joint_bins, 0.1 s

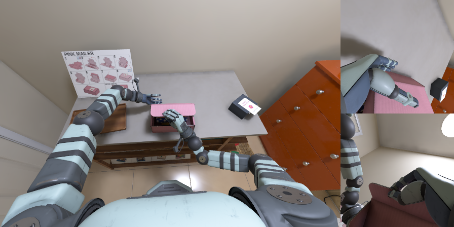R joints 30 36 94 102 -57 -25 -135, 452 -4 1004, 69 72 -3, 5 -1 100, 0, tips 13 32 104, 17 42 105, 7 42 105, -10 42 102. L joints 73 14 88 31 39 -44 16, 638 23 908, -6 -100 0, -36 2 93, 81, tips 12 11 103, 18 -87 105, 3 -89 105, -10 -90 102. Torso joints 775. Base. Head -4 56. Camera 125 -5 1496, 56 -4 -83, -7 -100 0

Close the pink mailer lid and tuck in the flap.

129 128 129 127 129 129 129 0 128 128 128 128 128 128 128 128 128 128 128 128 128 128 128 128 128 128 128 254 128 128 128 128 128 128 128 128 128 128 128 128 128 128 128 128 128 128
